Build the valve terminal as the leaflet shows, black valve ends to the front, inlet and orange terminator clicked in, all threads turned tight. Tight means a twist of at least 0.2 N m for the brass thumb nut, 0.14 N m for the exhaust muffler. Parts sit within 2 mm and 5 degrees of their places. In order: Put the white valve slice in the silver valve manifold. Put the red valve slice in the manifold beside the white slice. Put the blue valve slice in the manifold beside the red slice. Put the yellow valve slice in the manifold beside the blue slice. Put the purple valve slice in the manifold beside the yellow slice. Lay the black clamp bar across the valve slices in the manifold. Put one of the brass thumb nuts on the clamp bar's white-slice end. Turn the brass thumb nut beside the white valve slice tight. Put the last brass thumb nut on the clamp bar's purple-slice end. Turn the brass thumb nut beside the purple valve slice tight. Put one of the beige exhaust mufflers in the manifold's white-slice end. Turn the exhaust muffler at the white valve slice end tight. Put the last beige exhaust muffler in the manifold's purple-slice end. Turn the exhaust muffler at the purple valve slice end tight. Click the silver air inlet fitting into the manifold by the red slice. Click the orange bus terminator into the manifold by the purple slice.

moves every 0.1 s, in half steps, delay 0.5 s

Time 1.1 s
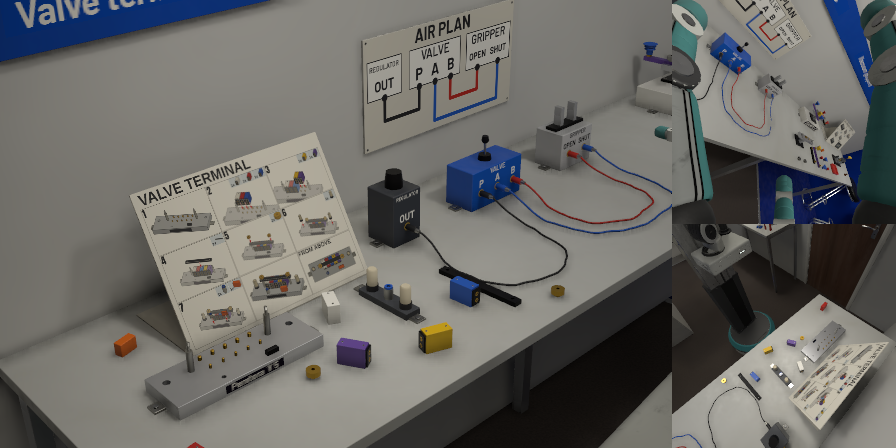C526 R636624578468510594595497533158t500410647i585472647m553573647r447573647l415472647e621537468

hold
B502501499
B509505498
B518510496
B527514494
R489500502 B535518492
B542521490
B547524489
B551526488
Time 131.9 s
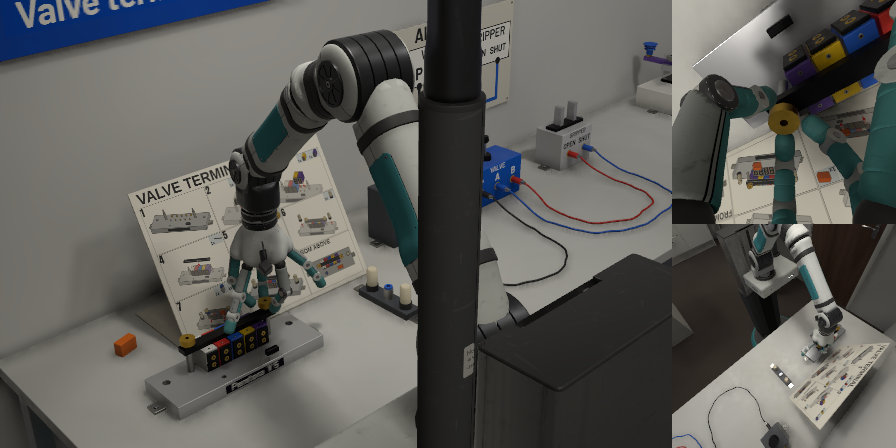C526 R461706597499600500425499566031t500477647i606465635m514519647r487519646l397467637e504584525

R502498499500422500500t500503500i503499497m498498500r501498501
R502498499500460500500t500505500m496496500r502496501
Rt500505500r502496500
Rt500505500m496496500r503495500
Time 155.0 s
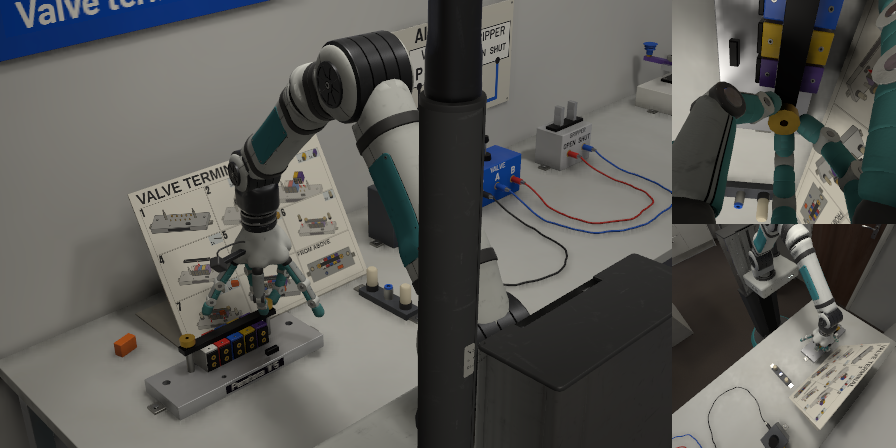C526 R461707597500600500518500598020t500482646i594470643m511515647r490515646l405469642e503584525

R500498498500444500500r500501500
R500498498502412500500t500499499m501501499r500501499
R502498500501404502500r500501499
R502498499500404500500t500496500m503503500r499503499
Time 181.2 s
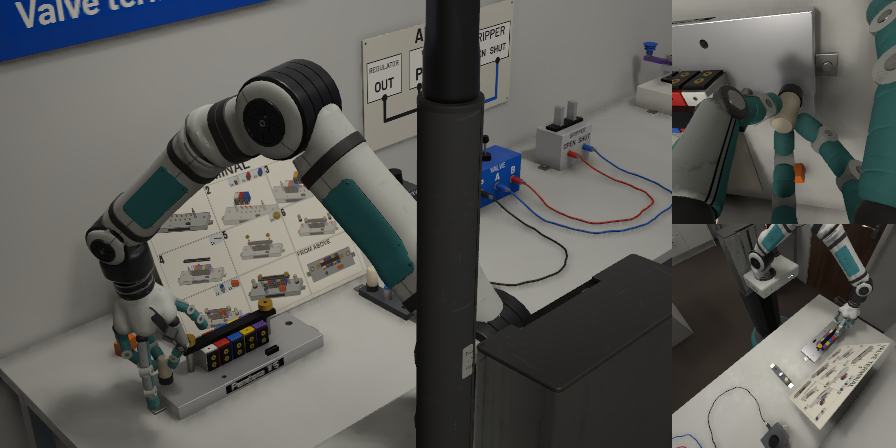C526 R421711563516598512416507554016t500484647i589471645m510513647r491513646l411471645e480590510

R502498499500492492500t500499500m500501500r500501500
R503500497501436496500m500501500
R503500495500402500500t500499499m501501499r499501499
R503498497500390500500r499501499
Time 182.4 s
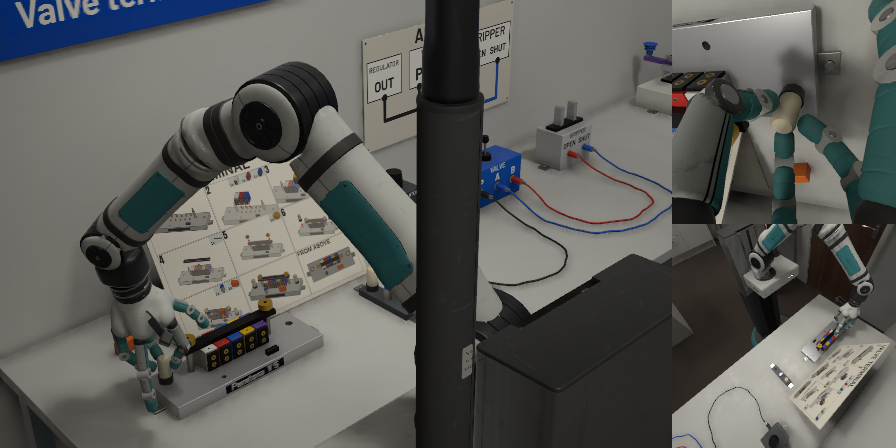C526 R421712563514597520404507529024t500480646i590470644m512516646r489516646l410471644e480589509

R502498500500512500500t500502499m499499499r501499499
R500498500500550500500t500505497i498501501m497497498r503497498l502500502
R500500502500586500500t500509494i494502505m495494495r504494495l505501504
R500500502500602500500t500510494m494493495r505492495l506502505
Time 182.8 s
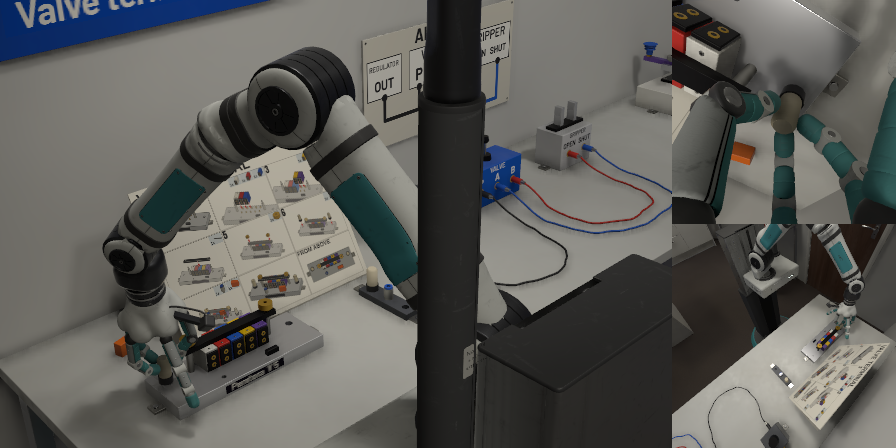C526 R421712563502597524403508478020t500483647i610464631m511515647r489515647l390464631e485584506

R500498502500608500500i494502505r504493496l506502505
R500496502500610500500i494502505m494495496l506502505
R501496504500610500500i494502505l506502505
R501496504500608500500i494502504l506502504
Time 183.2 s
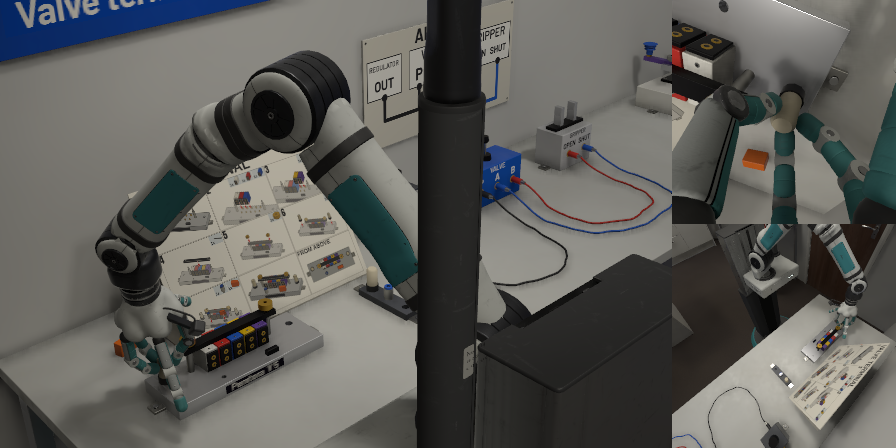C526 R421712563508597522400508504018t500484647i611464631m511514647r490514647l388464630e483585507

R503496505500600500500t500507496m495496497r503495497
R503498503500564500500t500502499i501500499m498499499r501498499l499500499
R504496501500514500500t500499500i504499497m500501500r500501500l496499497
R502496499501456502500m500501500r499501500
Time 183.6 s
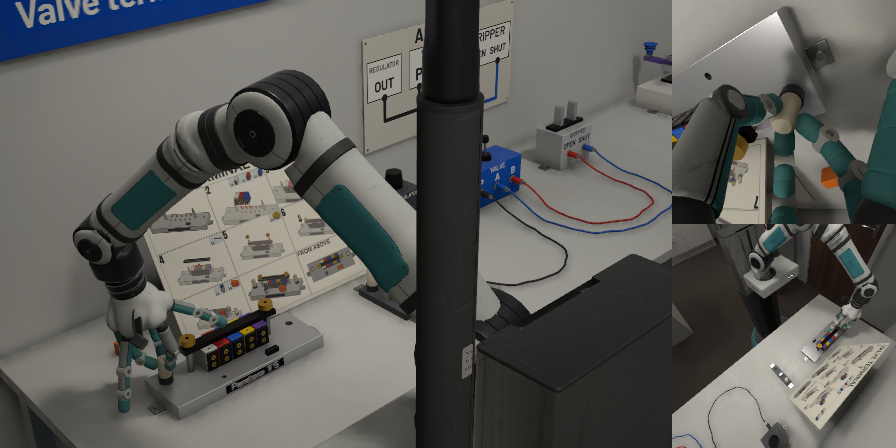C526 R421712563522597509435508575017t500485646i604466636m510513646r490514646l395466636e478592511

R503498497501412502500m500501500r499501500l497499498
R503498495500392500500t500500499m501501500r499501500
R505498495500390500500t500499499m501501500r499501500
R505498497500390500500m501501500
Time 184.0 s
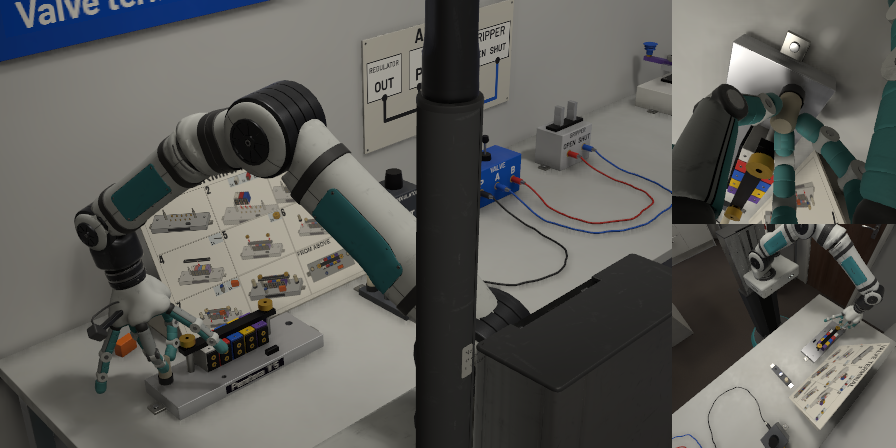C526 R421712563524597495488508599018t500484647i600468639m511513646r490514646l399467638e476597516

R505498497500392500500t500499500
R505498497502396500500t500499500i504499497l497499498
R507498498501402502500t500499500i509497492m499500500l492497493
R507498498500434500500t500503500i509497493m497497500r502497500
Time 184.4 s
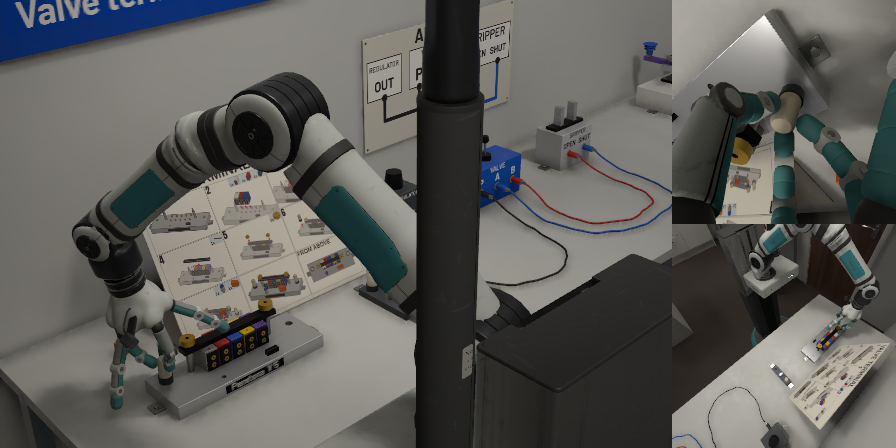C526 R421712563521597510430508571021t500482646i603467637m511515646r489515646l395466636e477593512

R504496499500474500500
Rt500504501m497496500r503496500
R502498500t500499500m499499499r501499499
Rt500503498i499500501m497497498r502497498l501501502
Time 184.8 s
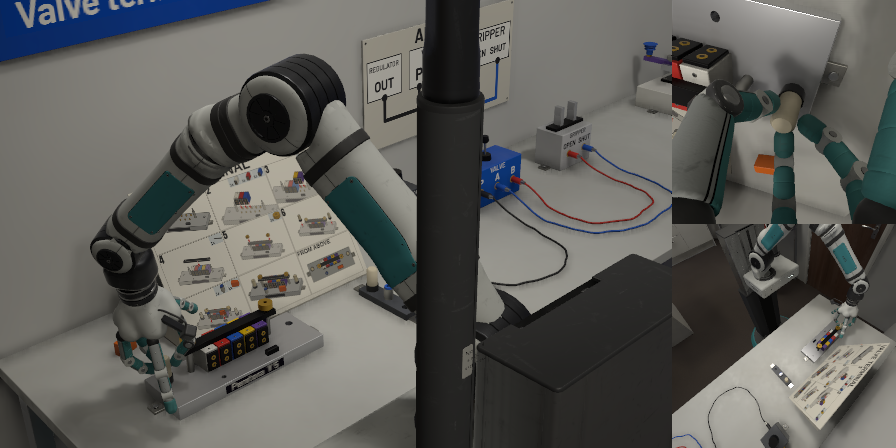C526 R421712563507597523400507498023t500481646i605466635m512516646r489516646l393465635e482586507

Rt500507495i496501504m496494496r504495496l504502504
R504498501500502500500t500510495i493502506m495493496r505493496l506502505
R502498500500534500500i493502506r505494496l506502505
R500498502500574500500t500508496i494502505m495493496l506502505
R498498501500598500500i494502505m494493495r504493496l506502505
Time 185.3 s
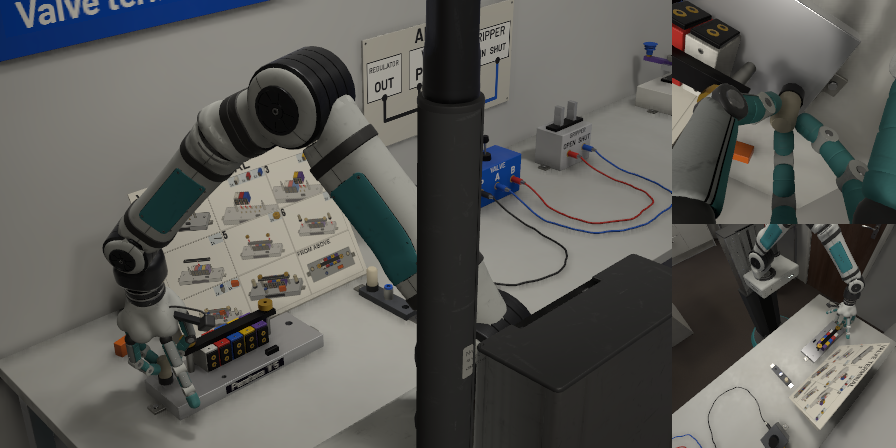C526 R421711563502597524403507478019t500482647i613464629m510514647r490514647l387463629e485584506

R500498502500606500500i494502505l506502504
R499498504500608500500i494502504m493494496l506502504
R501498504500610500500i497501502l507502504
R501498504500610500500i498500501m494495496l507502504
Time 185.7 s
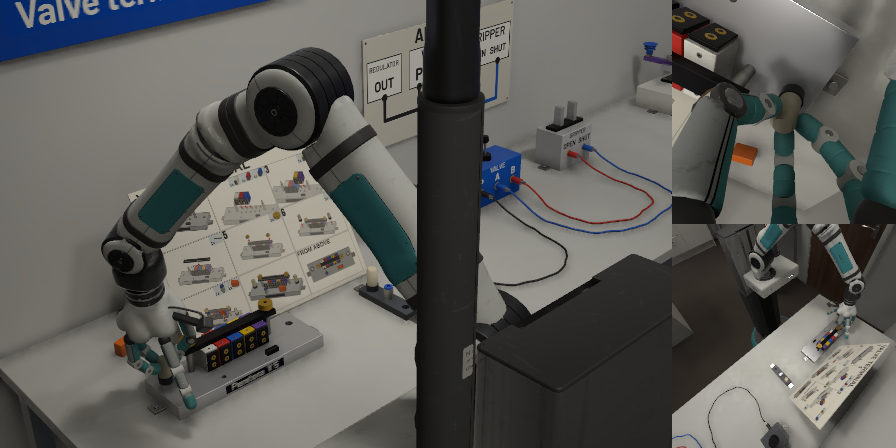C526 R421712563504597524401507488017t500484646i607465634m510513646r490514646l392465634e484585506

R502498507500608500500i497501502r503494497
R503498505500580500500t500504498i499500501m497498498r502497498l501500500
R504498501500536500500t500501500i501500500m500500501r500501500l496499498
R504498499500478500500t500499500m501501500
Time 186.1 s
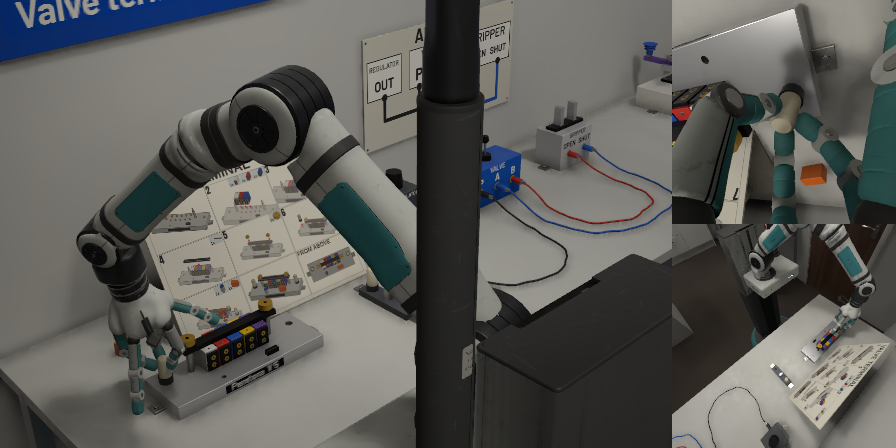C526 R421712563520597513421508561016t500484646i601467639m510512646r491513646l399468639e478591510

R503498497500426500500r499501500
R503500495500398500500m501501500
R505498497500390502500t500499500m501501500r499501500
R505498497500390502500t500499500
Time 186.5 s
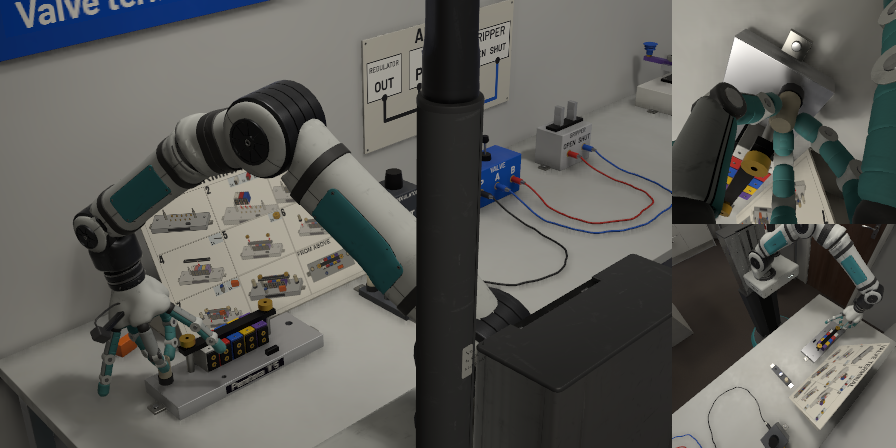C526 R421712563524597496487508599017t500483646i598468641m510513646r490513646l405469642e476597516

R507498498502392500500
R505498497502394500500
R505496497500398500500t500501500
R507496498500418500500t500503501i515495488m499500500r501498501l486495489
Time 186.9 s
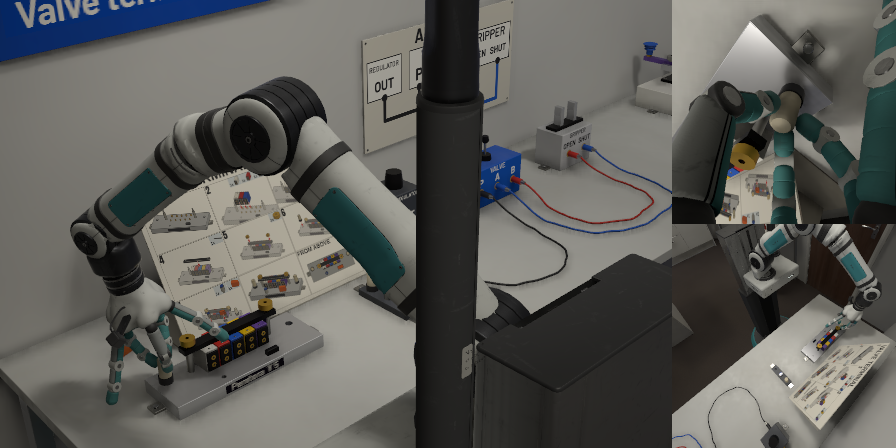C526 R421712563524597506444508583020t500482646i598468641m511514646r490514646l401468640e477594512

R504498499500460500500t500504500r502497500
R502498499500490500500t500505500r503496500
R502498500t500502500r501499500
R502498500500520500500t500505497i501500499m498497498r502497498l500500499
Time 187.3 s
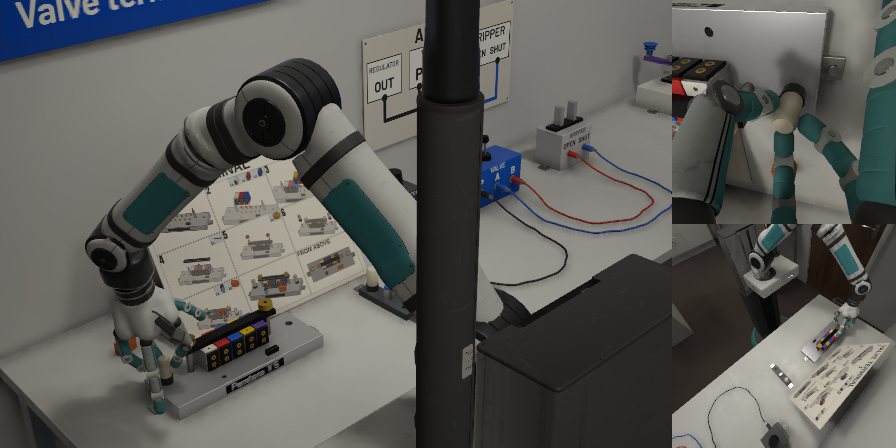C526 R421712563511597522401507515022t500481646i598468641m512515647r489515646l401468640e482587507

R502498500500560500500t500508495i497501502m496494497r504495496l503501503
R500500502500590500500t500510494i494502505m494492496r505492495l506502505
R498498501500604500500i494502505m494493496l506502505
R500498502500608500500i494502505l506502505
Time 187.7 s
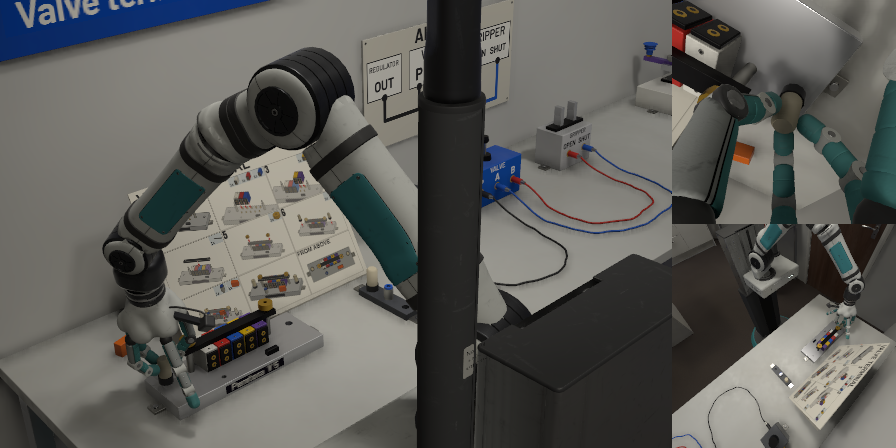C526 R421712563502597524403508478019t500483647i612464630m511515647r490514647l388464630e485584506

R500498502500608500500i494502505m494495496l506502505
R501498502500610500500i494502504l506502504
R501496504500610500500i494502504l506502504
R501496504500596500500t500507497i497501502m497497498r503495498l503501502
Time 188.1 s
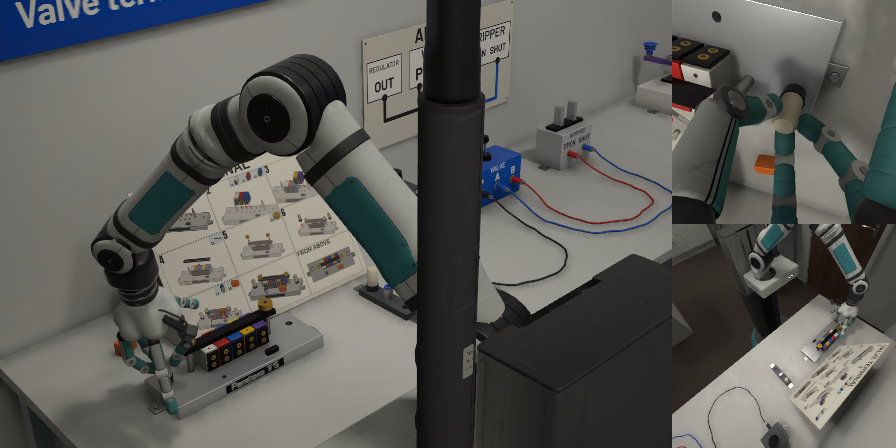C526 R421712563511597521402508517017t500485646i609465632m511514646r491513646l390464632e482587508

R501498502502554500500t500502499i502499499m499499499r501499499l497499498
R502498500501502502500t500499500i504499497m501500500r500501500l496499497
R502498499500446502500m500501500
R503498497500406500500m501501500r500501500
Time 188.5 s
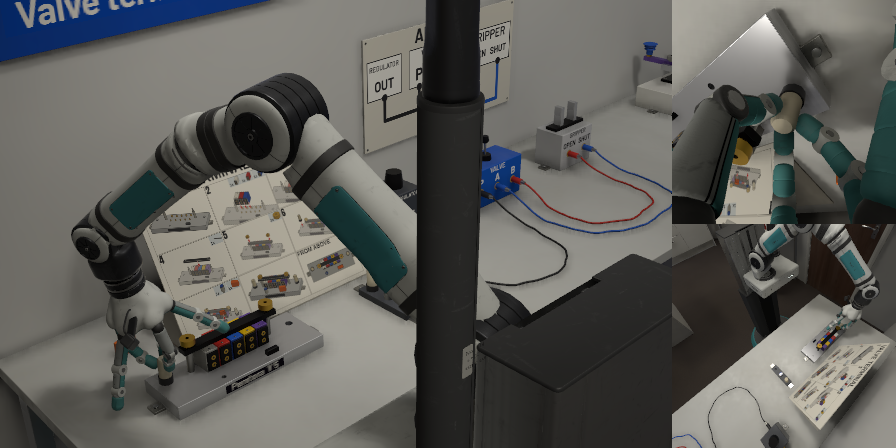C526 R421712563524597506446508584017t500484646i602467638m511514646r491513646l397467638e477594513

R503498497500390500500t500499500m501501500r499501500
R505498495500390500500t500498499m502502500r499502500
R507498498500390500500m501501500
R507496498500392500500i502499499l498499499
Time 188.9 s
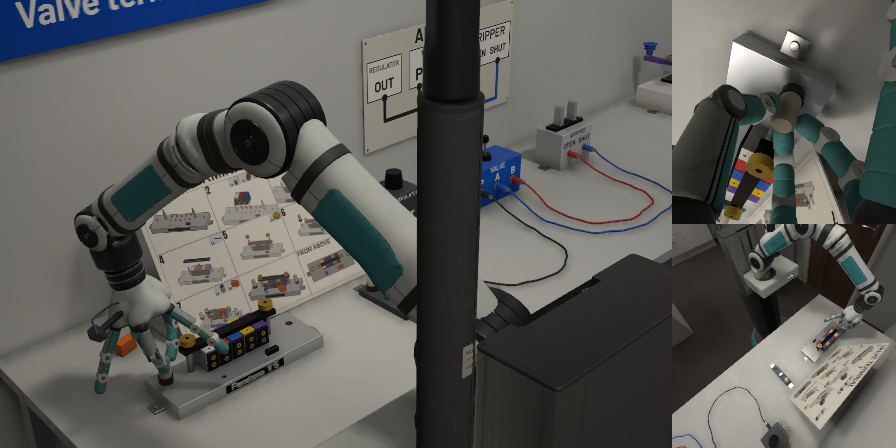C526 R421712563524597498478508597019t500482647i602467638m511514646r490514647l398467638e476596514

R505496497500396500500t500499500i505498496r499501500l495498496
R505498497500406500500t500501501i509497493m499500501r501498500l491497493
R504498499500442500500t500504501m497497501r503496500
Rt500505500m497497500
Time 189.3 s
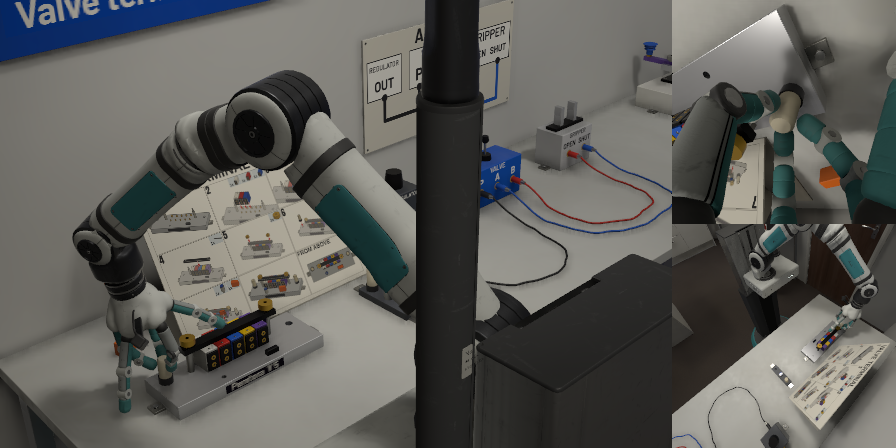C526 R421712563520597514420508560022t500481647i603467637m512515646r489515647l396467637e478591510

Rt500506500m496495500r503495500
Rt500503499m498498499r502498499
R504498499500500502500t500506497i499500501m496495497r503495497l501500501
Rt500510494i495501504m494493495r505493495l505501504
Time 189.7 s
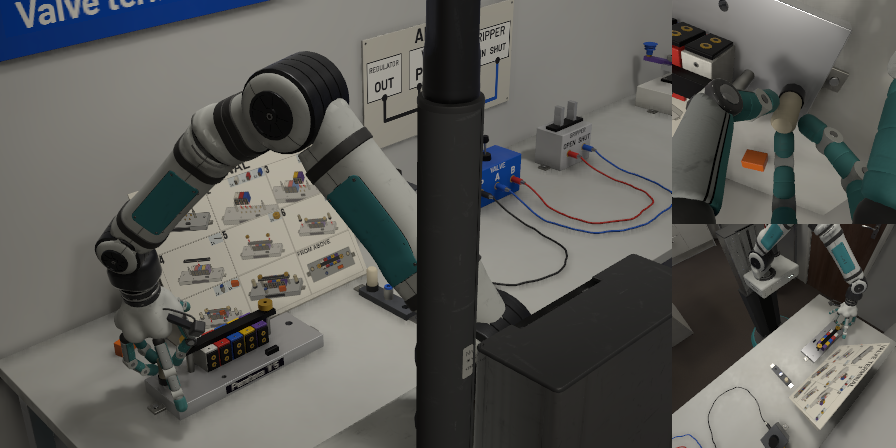C526 R421712563505597524401508486024t500480646i608465633m512516646r489516647l392465633e484585507

Rt500511493i493502506m494492494r506492494l506502505
R502498500500508500500t500510494l506502505
R502498500500542500500i494502505l506502505
R500498500500580500500i494502505l506502505
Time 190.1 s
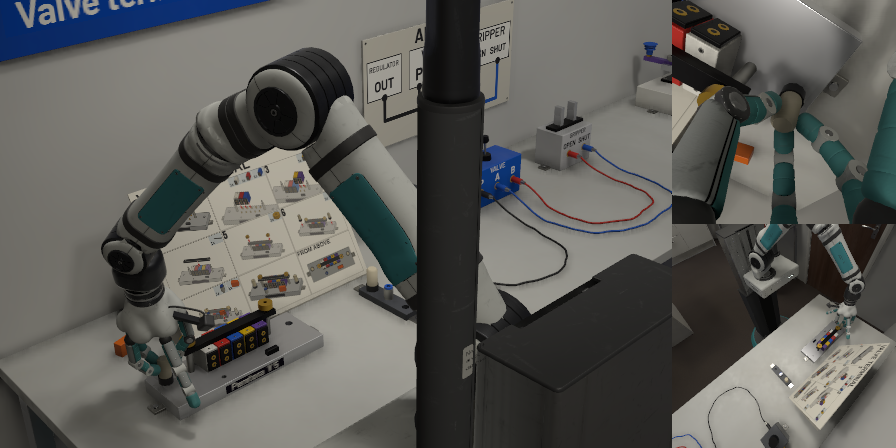C526 R421712563503597524403508478018t500483648i613464629m511514648r490513648l387463629e485584506

R500498502500600500500i494502505l506502505
R500496502500606500500i494502504l506502504
R500496502500608500500i497501502m494493496
R499498504500610500500
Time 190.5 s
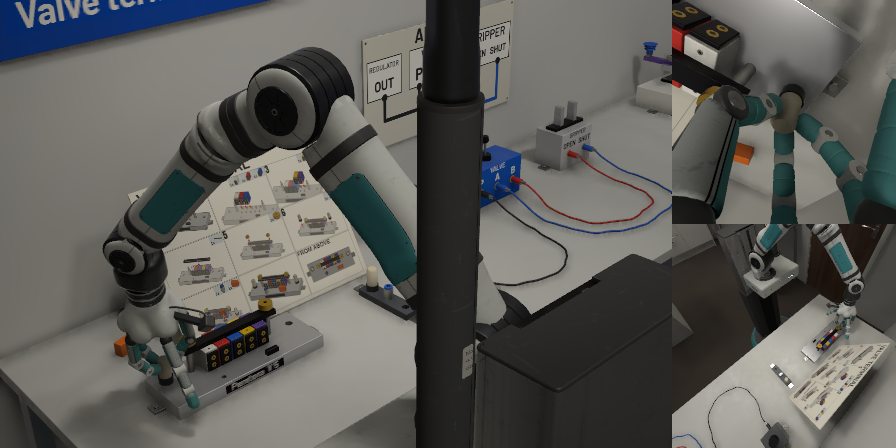C526 R421712563502597524402507480016t500484647i607465634m510514647r491513647l393465634e485584506

R501496504502610500500i498501501m493494496l504501502
R501496504502606500500t500508495m494495496r504493496
R501498502500572500500t500504498i499500500m498498498r502497498l501500501
Rt500499500i502499499m501500500r500501500l498499499
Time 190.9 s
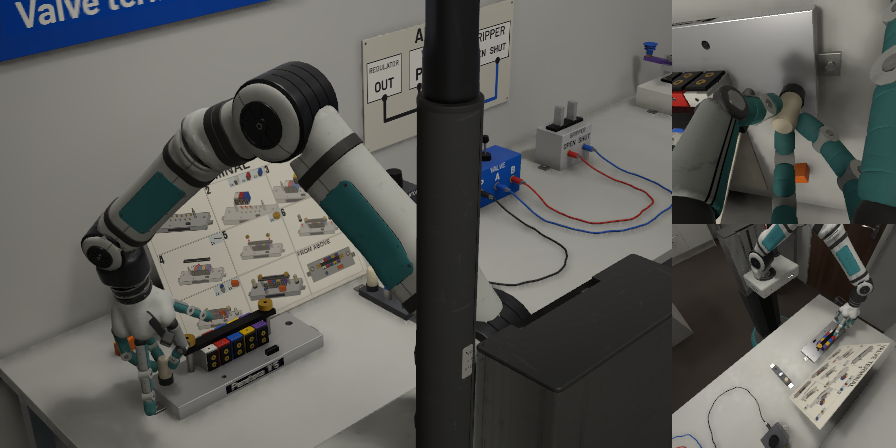C526 R421712563517597516412508547016t500484647i600467640m511513647r491513647l399467639e479590509

R502496499500468500500m501501500r500501500
R503498497500418500500
R503498495500394500500t500500499m501501500r499501500
R505498497500390500500t500498500m502502500r499502500
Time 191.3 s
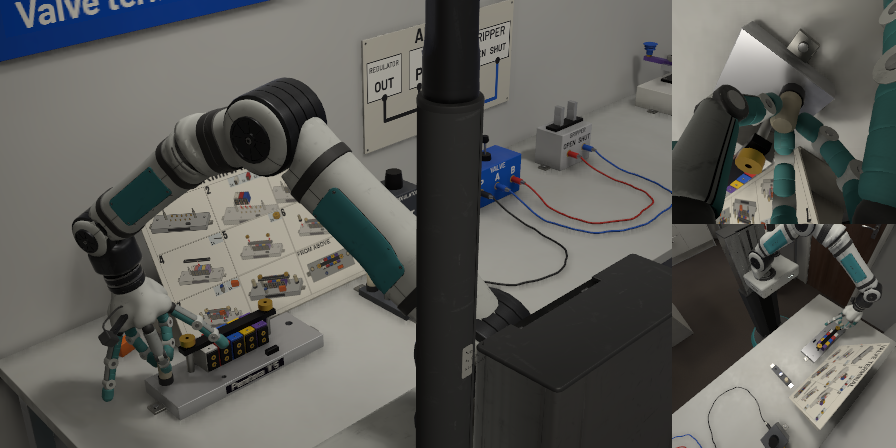C526 R421712563524597499475507597016t500484647i597468641m510513647r491513647l404469642e476596515

R505498497500390500500t500497500r498503500
R505498497500390500500t500498500m501501500r499502500
R505498497500394500500i506498495m500501500l493498495
R507496498500398500500t500501500i513496489m499500500r500499500l486496489
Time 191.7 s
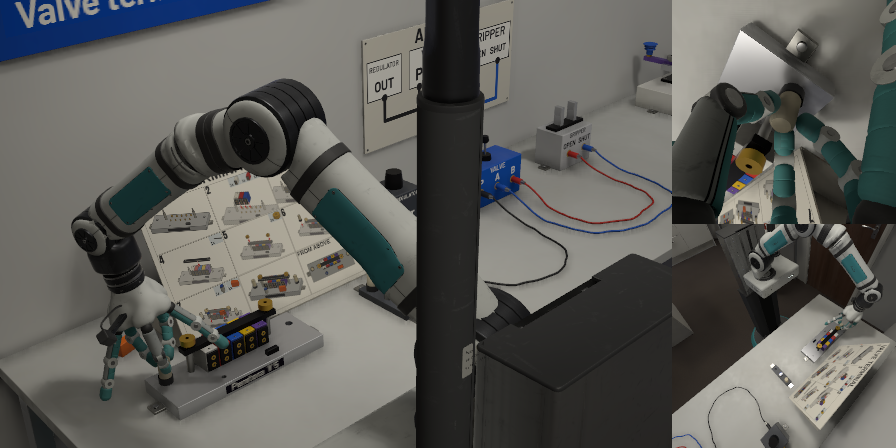C526 R421712563524597503459508591019t500482647i600467640m511514647r490514647l402468641e476595514

R507496498500426500500t500505500i513496489m497497500r502496500l486496489
R504498499500468500500t500505500m496496500r503495500
Rt500506500r503495500
Rt500501499m499499499r501499499
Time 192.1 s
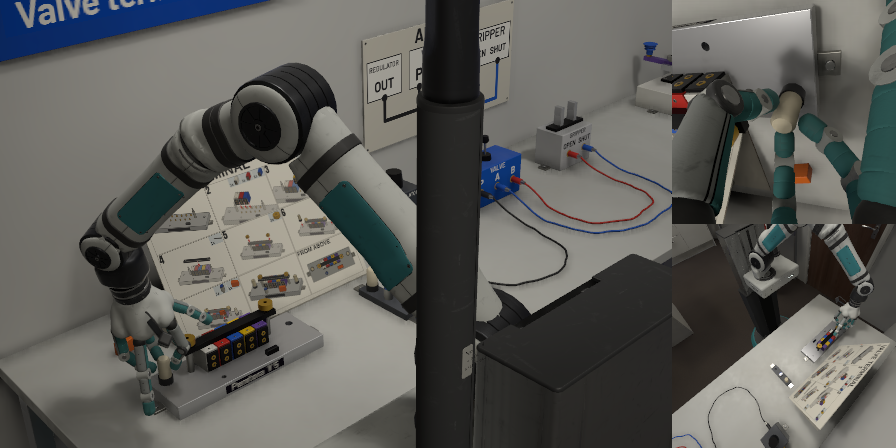C526 R421712563514597520405508530024t500480647i599467640m513516647r489516647l402468641e480588508

R502498500500528502500t500505497i499500501m497497497r503497497l501500500
R500498502500568502500t500509495i494502505m495494496r505494496l504501503
R500498502500594500500t500511494m494493495r505492495l506502505
R500498502500604500500i494502505l506502505
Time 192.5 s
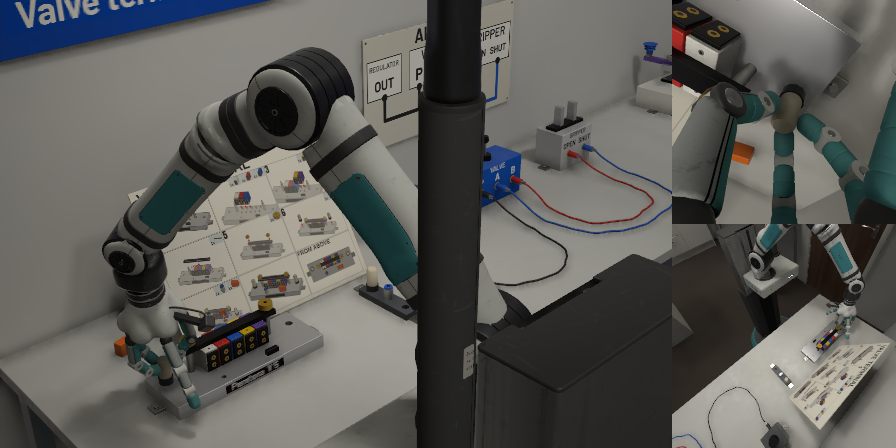C526 R421712563502597524403508477019t500483647i611464630m511514647r489514647l388464630e485584506

R500498502500608500500i494502505m493494496l506502505
R500498502500610500500i494502505r504492496l506502505
R501498504500610500500i494502504l506502504
R503496505500610500500i494502504l506502504
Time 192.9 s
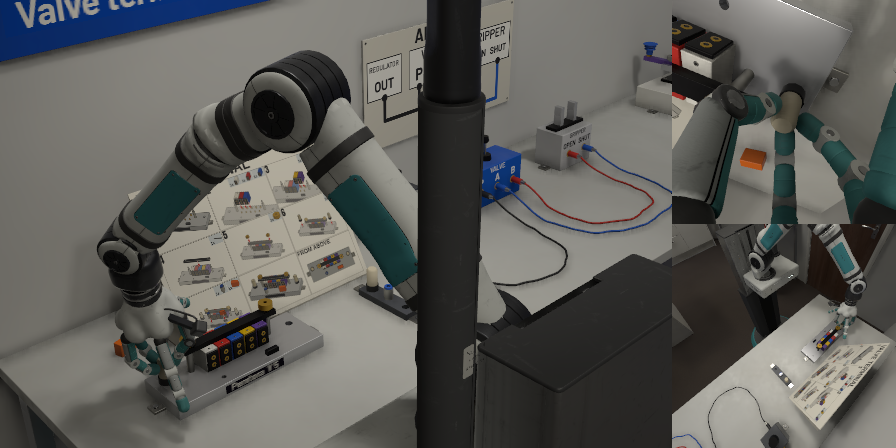C526 R421712563507597523400507501017t500484647i611464630m511513647r491514647l389464631e483586507

R503496503500588500500t500506497i498501501m497497498r502496498l502501501
R501498502500544500500t500501500i503499498m499500500r500499500l497499498
R502498500500490500500t500499500m500501500r500501500l496498497
R503498497502436500500m500501500r500501500l496499498
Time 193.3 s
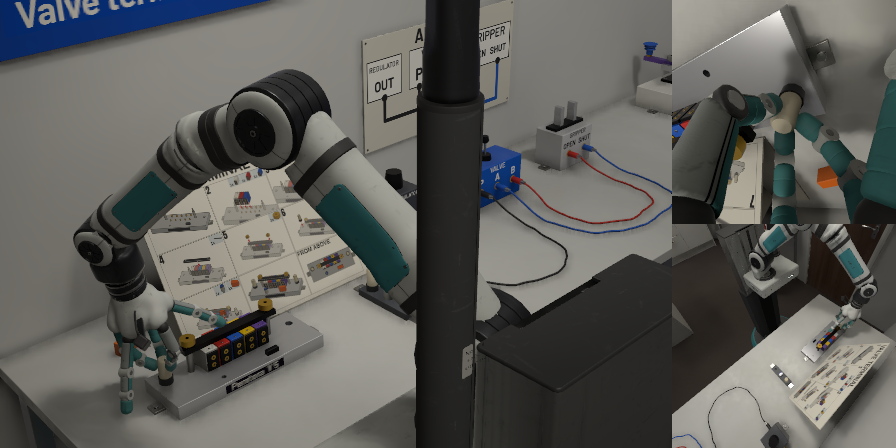C526 R421712563522597510432508573016t500484646i604466637m511513646r491513647l396466636e477593511

R503498495500402502500t500500499m501501499r500501499
R505498495500392500500t500499499r499501499
R505498497500390500500t500498499m502502499r499502499
R505498497500390500500t500498500m502502500r499502500l501500500
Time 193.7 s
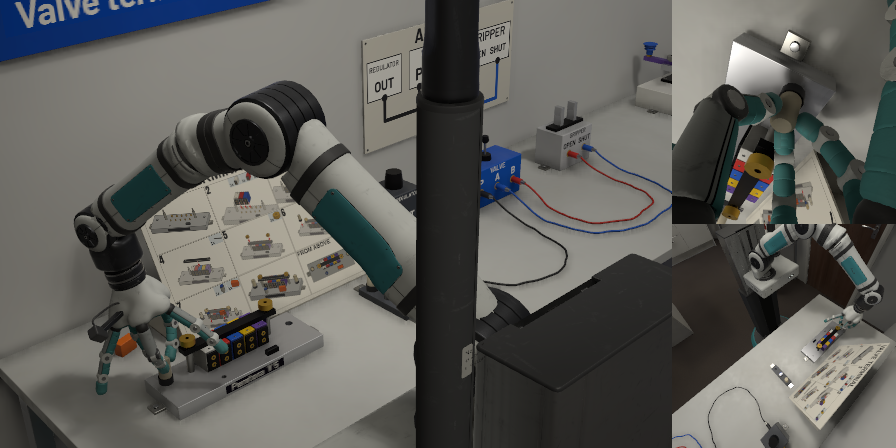C526 R421712563524597496485508599018t500483647i601467639m511513647r490513647l399467638e476597515

R505498497500392500500i503499498m501501500l499499498
R505496497500396500500i506498495m500500501l495498496
R506496500500412500500t500502500i510497492m499500501r501498500l490497492
R504498499500452500500t500505500m497498500r502496500
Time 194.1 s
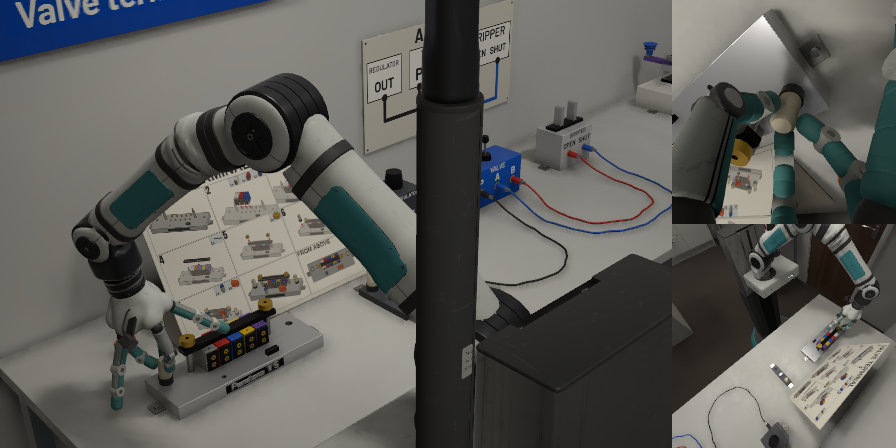C526 R421712563522597511431508572020t500482647i603467637m511514646r490515647l395466637e478592511

R502498499500486500500m496497500
R502498500t500505500m497496500r503496500
Rt500500499m497496500r500500499
Rt500504497i499500501m499498498r502498498
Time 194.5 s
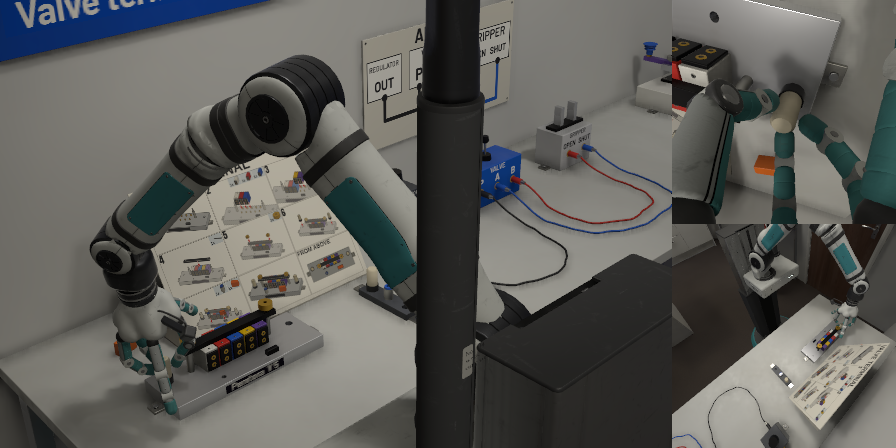C526 R421712563507597523400508498024t500480647i605466636m513516646r489516646l395466636e483586507

Rt500508495i497501503m497496496r504495496l502501502
Rt500510496i493502506m496495496r504494497l506502505
Rt500508497i493502506l508502507
R502496500500530500500t500507497i493502506l508503507
